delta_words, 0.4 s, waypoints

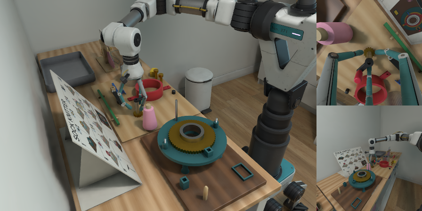R -120 592 826, 0 100 0, -67 0 74, 40, tips 0 -26 200, 23 13 199, -23 13 200. Base. Camera 648, -3 58 81, 100 5 0

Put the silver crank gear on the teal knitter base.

R right 0 close 28t500514500i489493500m512493500
